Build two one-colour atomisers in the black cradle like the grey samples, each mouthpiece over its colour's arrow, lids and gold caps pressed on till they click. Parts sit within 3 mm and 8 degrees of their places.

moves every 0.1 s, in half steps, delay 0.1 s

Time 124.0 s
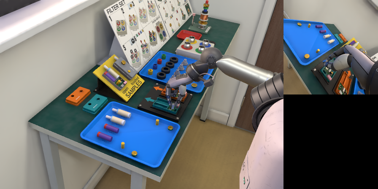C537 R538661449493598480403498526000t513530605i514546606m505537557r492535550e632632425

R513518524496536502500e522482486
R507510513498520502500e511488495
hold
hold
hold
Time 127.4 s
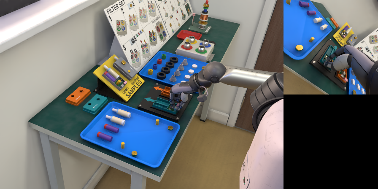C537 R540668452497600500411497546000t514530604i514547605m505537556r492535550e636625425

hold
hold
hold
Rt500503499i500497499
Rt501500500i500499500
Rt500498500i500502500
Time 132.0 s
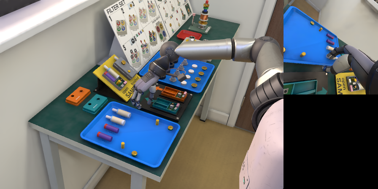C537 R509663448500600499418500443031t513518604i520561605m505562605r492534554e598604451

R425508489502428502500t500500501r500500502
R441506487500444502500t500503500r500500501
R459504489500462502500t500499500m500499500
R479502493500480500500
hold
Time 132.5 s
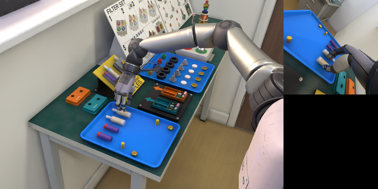C537 R495665447501600500455500411026t513521605i520559605m505560605r492534555e568595449

hold
hold
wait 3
R502498498
R504498497
hold
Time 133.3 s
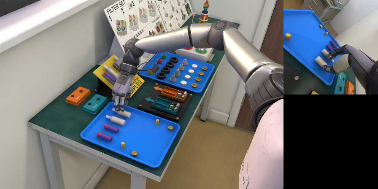C537 R494665447501600500458500409027t512519604i520559605m505559605r492534555e566595449

R502498498
hold
hold
R500518498
R500536500
R500542500
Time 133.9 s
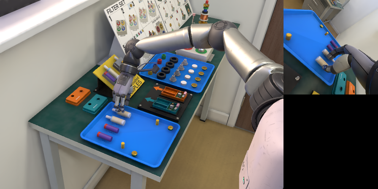C537 R494666447501600500458500409027t512519604i520559605m505559605r492534555e566595449

R500532498
R500518498
hold
hold
hold
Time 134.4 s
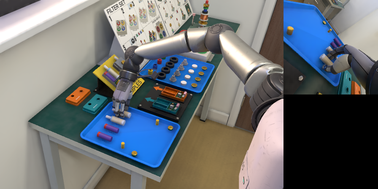C537 R494672447501600500458500409027t512519604i520559605m505559605r492534555e564597448

Rt500504500i500497500m500496500
Rt500505500i500496500
Rt500505500i500496500m500496500
Rt500504500i500496500m500496500
Rt500504500i500496500m500496500
Rt500501500i500499500m501500500
Rt500505498m500499499
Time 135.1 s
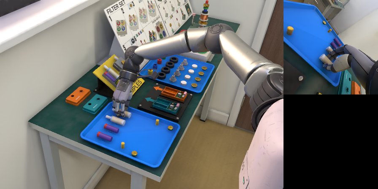C537 R494672447501600500458500409017t513524605i520554605m505554605r492534555e564597448

Rt501508498i499498499m500498499r500500498
Rt501507498
Ri499496499m500496499r500500497
hold
Ri500496499r500500498
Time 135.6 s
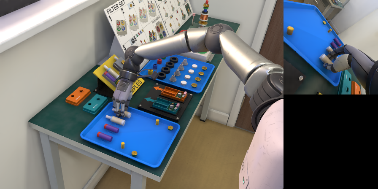C537 R494672447501600500458500409016t513526604i519555605m505555605r492534553e564597448

Rr500500498
hold
Rr500500498
R500492498
R500480498
R508462503r500501499
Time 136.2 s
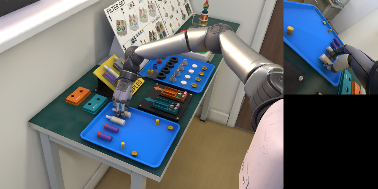C537 R494671447501600500458500409016t513525604i520554605m506554605r492534550e565597449

R519442512
R539440529
R565452548
R590472569500498500500r500501499
R610488588
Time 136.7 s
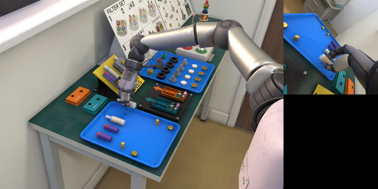C537 R499662451500600500458500409016t513525604i520554605m506554605r492535549e572594450

R621498597
R627504600500498498500
R624512595
R614518588500498498500
R592520571500498498500
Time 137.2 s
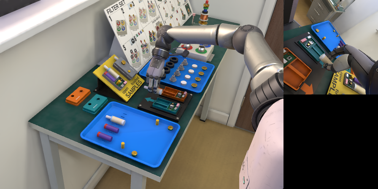C537 R524661472500600500459500409016t513525604i520554605m506554605r492536548e588599452

R567518550
R541512531
hold
hold
hold
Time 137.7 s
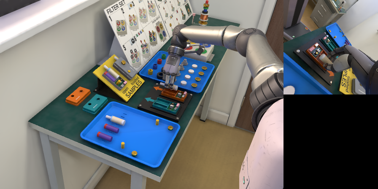C537 R538665483501600500460500408016t513525604i520554605m506554605r492536548e590601452

hold
R500504498500502498500
R500508498498504496500
R500512496
R500512496
R498510496
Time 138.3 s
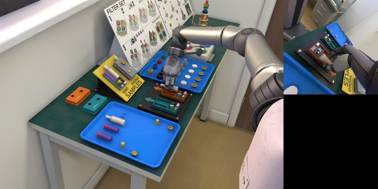C537 R538667483503600499458500409016t513525604i520554605m506554605r492536548e589601452

R500508498
hold
hold
hold
Rt500505499i500498500
Rt500502500i500499500m500499500
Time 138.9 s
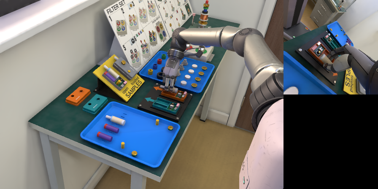C537 R538668483503600499458500409016t513525604i520554605m506554605r492536548e588601452

Rt500499500i500501500m500501500
Rt500498500i500502500m500502500
Rt500497500i500504500m500504500
Rt500497500i500503500
Ri500501500
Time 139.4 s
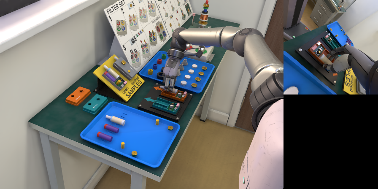C537 R538668483503600499458500409023t513522605i520558605m506558605r492536548e588601452

Rm500502500
hold
R500496498
R500490498
R500484498t500499500r500499504
R498480496i500501500r500498505
R500484496r500498505
